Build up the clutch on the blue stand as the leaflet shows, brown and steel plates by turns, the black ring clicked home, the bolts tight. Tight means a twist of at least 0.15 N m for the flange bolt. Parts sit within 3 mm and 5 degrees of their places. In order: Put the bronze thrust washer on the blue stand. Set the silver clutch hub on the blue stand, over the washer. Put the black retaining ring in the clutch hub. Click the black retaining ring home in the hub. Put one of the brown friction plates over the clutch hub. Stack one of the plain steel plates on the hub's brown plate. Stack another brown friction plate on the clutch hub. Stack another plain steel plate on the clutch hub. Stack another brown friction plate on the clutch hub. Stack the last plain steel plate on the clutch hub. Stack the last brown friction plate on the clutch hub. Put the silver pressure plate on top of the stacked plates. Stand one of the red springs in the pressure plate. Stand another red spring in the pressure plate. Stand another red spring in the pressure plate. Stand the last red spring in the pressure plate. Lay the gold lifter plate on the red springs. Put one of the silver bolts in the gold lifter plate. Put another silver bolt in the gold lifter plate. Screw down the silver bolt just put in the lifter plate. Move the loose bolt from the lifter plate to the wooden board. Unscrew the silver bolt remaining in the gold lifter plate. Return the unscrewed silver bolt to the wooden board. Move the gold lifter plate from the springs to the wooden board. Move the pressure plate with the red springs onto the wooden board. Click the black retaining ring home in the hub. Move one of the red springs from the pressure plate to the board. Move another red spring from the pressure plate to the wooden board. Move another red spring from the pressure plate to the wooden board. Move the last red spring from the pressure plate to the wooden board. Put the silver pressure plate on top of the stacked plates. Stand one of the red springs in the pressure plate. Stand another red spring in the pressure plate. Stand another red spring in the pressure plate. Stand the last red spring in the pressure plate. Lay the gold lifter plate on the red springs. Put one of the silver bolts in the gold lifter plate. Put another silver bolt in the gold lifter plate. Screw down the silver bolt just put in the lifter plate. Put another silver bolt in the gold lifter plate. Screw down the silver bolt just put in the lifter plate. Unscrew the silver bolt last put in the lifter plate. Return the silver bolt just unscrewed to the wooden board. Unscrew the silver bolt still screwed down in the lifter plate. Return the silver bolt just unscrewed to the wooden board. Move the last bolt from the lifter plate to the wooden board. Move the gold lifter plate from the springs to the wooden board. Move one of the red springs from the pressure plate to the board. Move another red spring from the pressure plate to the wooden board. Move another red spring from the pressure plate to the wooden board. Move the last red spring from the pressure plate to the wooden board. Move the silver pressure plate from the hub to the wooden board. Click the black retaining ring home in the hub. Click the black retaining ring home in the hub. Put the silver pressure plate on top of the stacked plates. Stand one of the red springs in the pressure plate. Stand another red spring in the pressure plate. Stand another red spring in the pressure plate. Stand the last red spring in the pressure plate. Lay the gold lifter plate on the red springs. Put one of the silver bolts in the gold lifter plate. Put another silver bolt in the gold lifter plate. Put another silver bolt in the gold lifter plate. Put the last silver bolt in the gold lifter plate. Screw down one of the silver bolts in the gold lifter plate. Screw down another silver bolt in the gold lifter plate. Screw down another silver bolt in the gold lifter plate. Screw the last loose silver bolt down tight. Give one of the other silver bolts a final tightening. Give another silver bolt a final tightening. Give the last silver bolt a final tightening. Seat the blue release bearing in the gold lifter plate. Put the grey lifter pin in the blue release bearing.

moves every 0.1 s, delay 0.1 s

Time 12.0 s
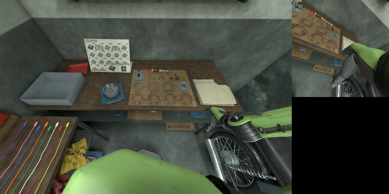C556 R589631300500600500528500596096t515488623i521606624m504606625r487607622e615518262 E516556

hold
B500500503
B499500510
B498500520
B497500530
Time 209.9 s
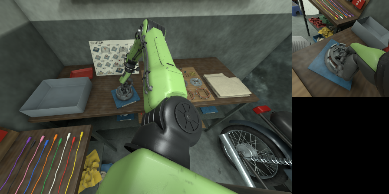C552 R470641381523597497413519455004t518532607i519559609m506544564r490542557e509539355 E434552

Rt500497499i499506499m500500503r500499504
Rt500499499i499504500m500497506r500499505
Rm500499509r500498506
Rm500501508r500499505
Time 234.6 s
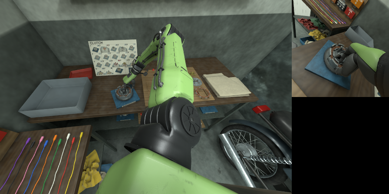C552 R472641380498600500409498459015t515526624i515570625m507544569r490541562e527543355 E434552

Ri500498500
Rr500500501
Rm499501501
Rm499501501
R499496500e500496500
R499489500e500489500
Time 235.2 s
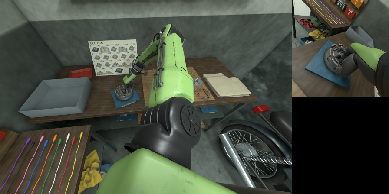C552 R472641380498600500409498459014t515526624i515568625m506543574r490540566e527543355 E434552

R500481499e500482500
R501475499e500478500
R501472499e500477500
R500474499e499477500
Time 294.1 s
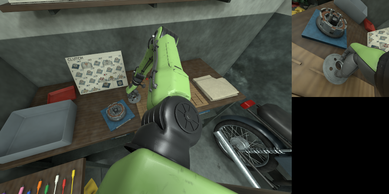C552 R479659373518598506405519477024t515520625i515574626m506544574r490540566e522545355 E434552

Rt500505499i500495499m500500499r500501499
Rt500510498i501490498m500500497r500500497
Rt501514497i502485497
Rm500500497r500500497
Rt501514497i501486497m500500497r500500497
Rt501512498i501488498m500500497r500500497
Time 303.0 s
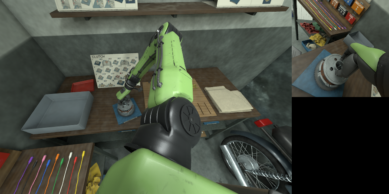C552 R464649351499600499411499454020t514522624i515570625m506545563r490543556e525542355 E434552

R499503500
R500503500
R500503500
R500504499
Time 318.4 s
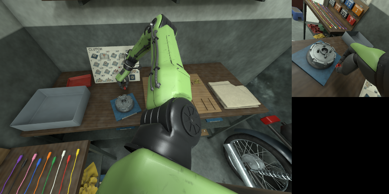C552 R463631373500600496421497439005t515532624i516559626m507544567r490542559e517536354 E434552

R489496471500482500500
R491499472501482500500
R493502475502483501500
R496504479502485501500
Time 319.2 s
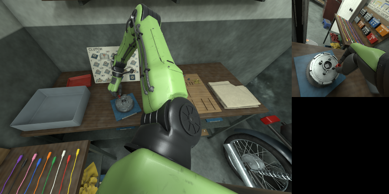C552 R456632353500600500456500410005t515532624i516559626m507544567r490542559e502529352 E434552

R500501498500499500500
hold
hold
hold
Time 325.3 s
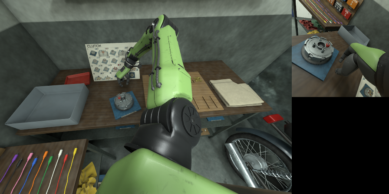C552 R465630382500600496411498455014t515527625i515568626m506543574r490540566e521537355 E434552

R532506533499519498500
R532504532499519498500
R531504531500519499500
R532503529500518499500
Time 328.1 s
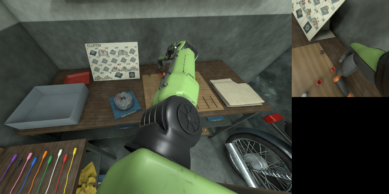C552 R537633433499600494445504583014t515527625i515568626m506543574r490540566e545557351 E434552

R500518500503510499500
R499517499503510499500
R499514499502508499500
R500512500502507499500
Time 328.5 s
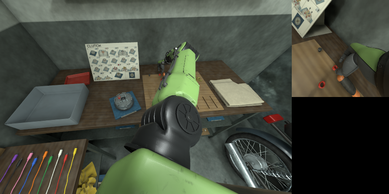C552 R537642433499600498458502591014t515527625i515568626m506543574r490540566e546558350 E434552

R499509500502506499500
R499507500502505500500
R500504499501503500500
R500503499501502500500
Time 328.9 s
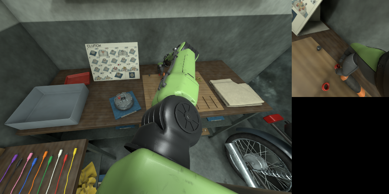C552 R536646433500600501466499594014t515527625i515568626m506543574r490540566e546557350 E434552

hold
hold
R500500500
Rt500506500i500494500
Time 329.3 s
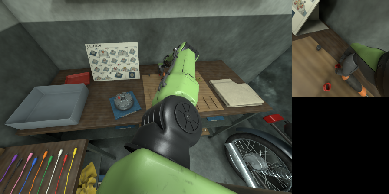C552 R536647433500600502468498595014t515527625i515568626m506543574r490540566e546558350 E434552

hold
Rt500506500i500494500
Rt500506500i500494500
Rt500505500i501494500
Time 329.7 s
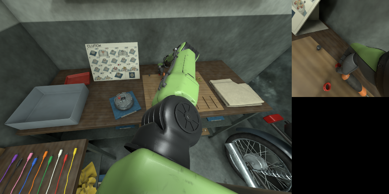C552 R536647433500600502468498595005t515532625i515562626m506543574r490540566e546558350 E434552

Rt501503499i501496499
Rt501506497i501493497m500500497r500500498
Rr500500497
Rt500510498i501491498m500500497
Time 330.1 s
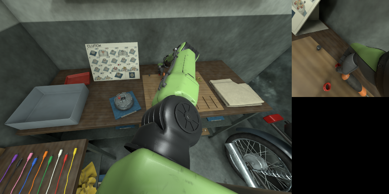C552 R536647433500600502468498595004t515533625i516560626m506544573r490540565e546558350 E434552

Rt500509498i501492498m500500497r500500497
hold
Rt501509498m500500497r500500497
hold
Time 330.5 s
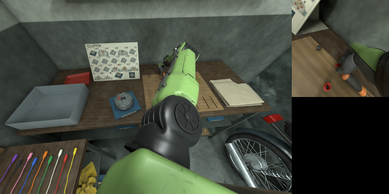C552 R536647433500600502468498595004t515533625i515560626m506544570r490540561e546558350 E434552

Rm500500497r500501498
R500499500
R500495500e499495501
R500487500e499487501
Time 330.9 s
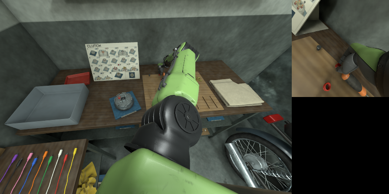C552 R537647433500600502468498595004t515533625i515560626m506544567r490541559e546558350 E434552

R500481499e499481500
R500482499e499481500
R500488499e499488500
hold
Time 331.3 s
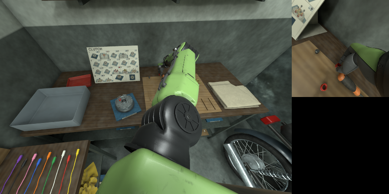C552 R537646433500600502468498595004t515533625i515560626m506544567r490541559e546558350 E434552

hold
hold
hold
hold
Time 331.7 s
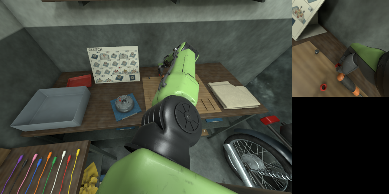C552 R537647433500600502468499595004t515533625i515560626m506544567r490541559e546558350 E434552

B497500502
B486500511
B470499523
R502499498 B457499536
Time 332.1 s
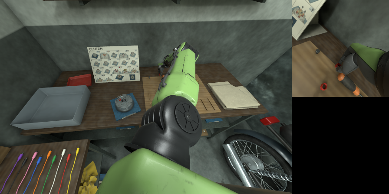C552 R537647433501600502468499595004t515533625i515560626m506544567r490541559e547557350 E434552

R502498497 B449498541
B448498542
B453498537
B464499528
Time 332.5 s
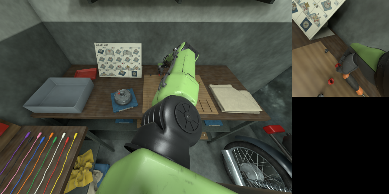C552 R536646433500600502468498595004t515533625i515560626m506544567r490541559e545558352 E434552

B480499516
R500500501
hold
hold
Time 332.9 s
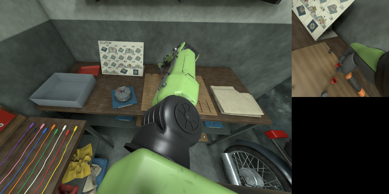C552 R536646433500600502468498595004t515533625i515560626m506544567r490541559e546558350 E434552

hold
hold
hold
hold
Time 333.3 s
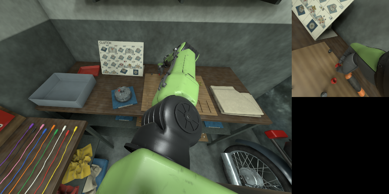C552 R536646433500600502468498595004t515533625i515560626m506544567r490541559e546558350 E434552

hold
R494499498500496500500
R488498496499491500500
R481498493499487500500
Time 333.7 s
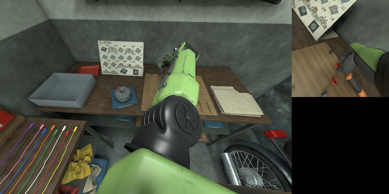C552 R535646433500600502464499593004t515533625i515560626m506544567r490541559e546558350 E434552

R476499491499484500500
R474500488499482501500t502509498i501492498
R474500487499482501500
R474500486500482501500
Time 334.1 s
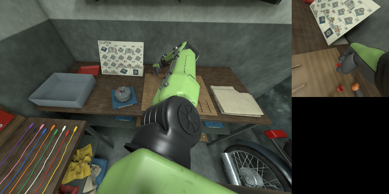C552 R525646429500600500443500582004t515533625i515560626m506544567r490541559e546557350 E434552

R473499485500481501500
R474499483499481500500
R473499483499482500500
R474498483500482501500
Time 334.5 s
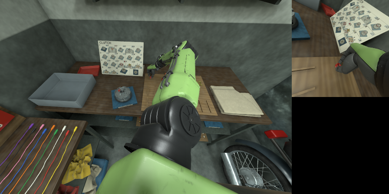C552 R513646422500600500422500563003t516534625i515561626m506544567r490541559e545557351 E434552

R474497482500482501500
R474495481499482501500
R474493481499482501500
R474492481500482501500
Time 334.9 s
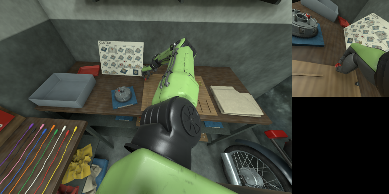C552 R502645414499600499408499540003t516534625i515561626m506544567r490541559e543555352 E434552

R475492481500482501500
R476491480499482501500
R476490480499482501500
R475489479499481501500
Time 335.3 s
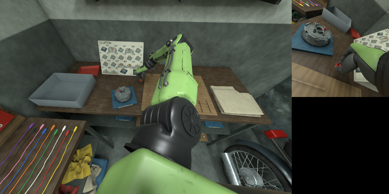C552 R491641406498600498401498513003t516534625i515561626m506544567r490541559e539551353 E434552

R476488478499481501500
R477488478499482501500
R477488477499482502500
R478488476499482502500
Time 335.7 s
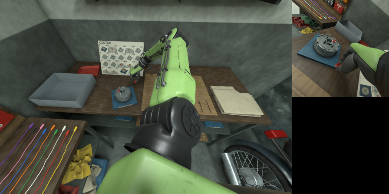C552 R481636397497600497401497485003t516534625i515561626m506544567r490541559e533547354 E434552

R479488476499482501500
R479489475500482501500
R479491474500482501500
R481493473501482500500
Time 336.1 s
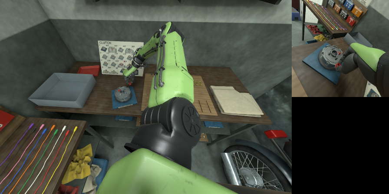C552 R471632386496600496409495459003t516534625i515561626m506544567r490541559e527542355 E434552

R483497472501482500500
R486501474502484500500
R490504478502486500500
R494505484502489500500
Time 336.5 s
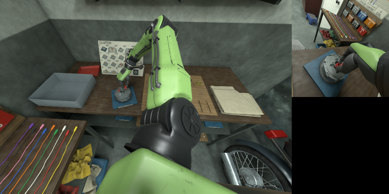C552 R464631375497600498422496437003t516534625i515561626m506544567r490541559e519537355 E434552

R497505489502493500500
R499504493501495500500t500509497
R499503495
R499501497500499500500
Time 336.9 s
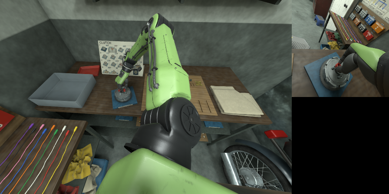C552 R463633371498600500429498429003t515534625i515561626m506544567r490541559e516536354 E434552

hold
R500500500
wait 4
R501499500500499500500
R502499500500498500500
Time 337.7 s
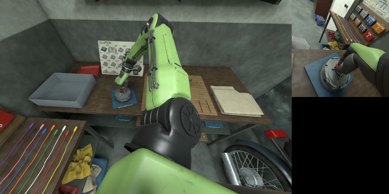C552 R463633370498600500430498429003t515534625i515561626m506544567r490541559e515536354 E434552

hold
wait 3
R500500500
R500501500
R500502500
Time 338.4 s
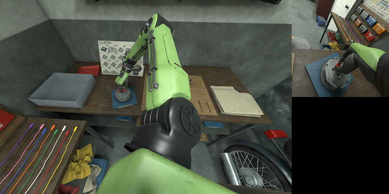C552 R463633371498600500431498428003t515534625i515561626m506544567r490541559e515536354 E434552

R500503499e499503500
R499503500e499505500
R499504500e499505500
R500504500e499504500
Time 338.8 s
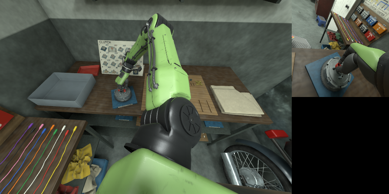C552 R463633371498600500431498428003t515534625i515561626m506544567r490541559e515535354 E434552

R500504499e499504500
R500505499e499505500
R500505500e499506500
R500505500e499505500
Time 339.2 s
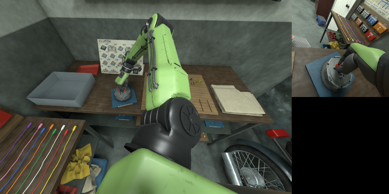C552 R463633370498600500431498428003t515534625i515561626m506544567r490541559e515535354 E434552

R500504500e499505500
R500504500e499504500
R500504500e499504500
R500503500e499504500
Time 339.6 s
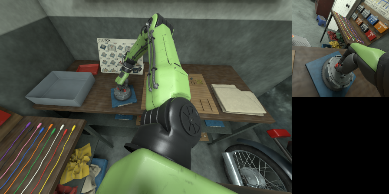C552 R463633371498600500431498428003t515534625i515561626m506544567r490541559e515535354 E434552

R499502499e499503500
R499502499e499502500
Re499502500
hold
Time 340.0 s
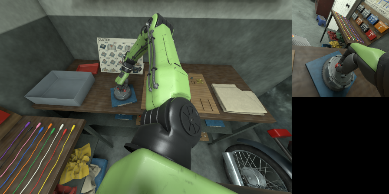C552 R463633370498600500431498428003t515533625i515560626m506544567r490541559e515536354 E434552

R500500500
hold
hold
Rt500505499i501494499
Rt500501500i500499500
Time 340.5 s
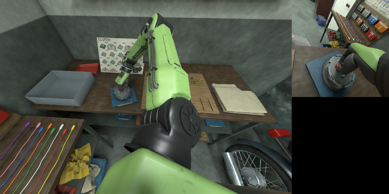C552 R463633371498600500431498428003t515533625i515560626m506544567r490541559e515536354 E434552

Rt500499500i500501500
Rt500498500i500503500
Rt500497499i499504499
Rt500495499i499506499m500500501r500500501
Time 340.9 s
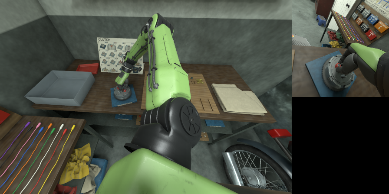C552 R463633371498600500431498428006t515531625i515562626m506544567r490541559e515536354 E434552

Rm500500502r500499504
Ri500503500m500501504r500499505
Rt500499500i501500500m500501504r500499505
Ri500499500
